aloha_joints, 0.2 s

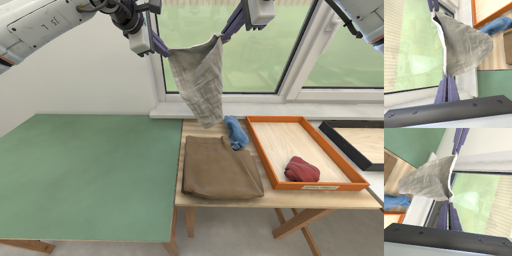R joints 104 24 -65 67 -111 76 -66, 708 -114 462, 74 26 -62, 58 20 79, 4. L joints 103 29 -78 74 -106 62 -42, 717 96 405, 75 -32 -59, -65 -13 -75, 3. Torso joints 294. Base. Head 0 41. Camera 154 0 531, 75 0 -66, 0 -100 0
[1.802, 0.498, -1.353, 1.292, -1.855, 1.077, -0.726, 0.02, 1.819, 0.414, -1.135, 1.175, -1.942, 1.324, -1.156, 0.03, 0.294, 0.000, 0.000, 0.000, 0.001, 0.720]

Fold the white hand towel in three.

[1.864, 0.461, -1.356, 1.236, -1.829, 1.143, -0.836, 0.00, 1.833, 0.411, -1.131, 1.163, -1.936, 1.332, -1.165, 0.00, 0.294, 0.000, 0.000, 0.000, 0.001, 0.720]
